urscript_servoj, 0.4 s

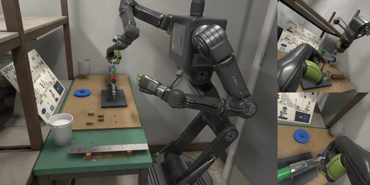R joints 112 24 -115 123 -107 97 -39, 419 -129 211, 3 -4 -100, 71 -70 5, 0, tips 18 36 106, 19 53 108, 7 45 62, -10 43 56, -22 42 50. L joints -34 17 0 134 103 -41 -18, 277 63 197, 7 -98 -16, -92 0 -39, 14, tips 16 -26 124, 15 -67 125, 7 -44 73, -10 -40 66, -22 -39 60. Torso joints 454. Base. Camera 477 998 534, -17 -90 -40, -98 17 4
servoj([1.9473, 0.4170, -2.0036, 2.1433, -1.8661, 1.6992, -0.6793]) # right
rq_move(255) # right
set_thumb([0.018, 0.036, 0.106]) # right
set_index([0.019, 0.053, 0.108]) # right
set_middle([0.007, 0.045, 0.062]) # right
set_ring([-0.010, 0.043, 0.056]) # right
set_little([-0.022, 0.042, 0.050]) # right
servoj([-0.5977, 0.2900, 0.0047, 2.3421, 1.8057, -0.7089, -0.3196]) # left
rq_move(217) # left
set_thumb([0.016, -0.026, 0.124]) # left
set_index([0.015, -0.067, 0.125]) # left
set_middle([0.007, -0.044, 0.073]) # left
set_ring([-0.010, -0.040, 0.066]) # left
set_little([-0.022, -0.039, 0.060]) # left
set_torso([0.454])
set_base([0.000, 0.000, 0.0000])

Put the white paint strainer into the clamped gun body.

servoj([1.9468, 0.4165, -2.0043, 2.1433, -1.8667, 1.6985, -0.6783]) # right
rq_move(245) # right
set_thumb([0.018, 0.031, 0.108]) # right
set_index([0.018, 0.057, 0.108]) # right
set_ring([-0.010, 0.043, 0.055]) # right
set_thumb([0.015, -0.026, 0.124]) # left
set_little([-0.021, -0.039, 0.060]) # left
set_base([0.000, 0.000, 0.0001])
